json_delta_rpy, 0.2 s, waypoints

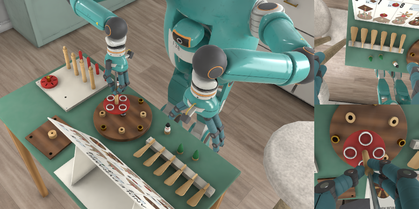R 454 -90 143, 20 10 -98, -5 99 9, 2, tips 0 -10 145, 12 9 146, -12 8 146. L 537 286 308, 0 0 -100, 0 -100 0, 126, tips 0 75 145, 12 -74 147, -12 -74 147. Base. Camera 1012 501 976, -54 -39 -75, -62 78 4

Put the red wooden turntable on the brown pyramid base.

{"right": {"position": {"x": -6.2, "y": 19.1, "z": -17.0}, "rotation": {"roll": 0.2, "pitch": 0.2, "yaw": 0.2}, "grip": 0.00, "thumb": {"thumb_x": 0.0, "thumb_y": 10.4, "thumb_z": -5.5}, "index": {"index_x": 0.0, "index_y": -9.1, "index_z": -4.0}, "middle": {"middle_x": 0.0, "middle_y": -8.1, "middle_z": -3.5}}, "left": {"position": {"x": 0.0, "y": -0.2, "z": -0.3}}, "base": {"forward": -0.1, "left": 0.0, "turn_left": 0.0}}
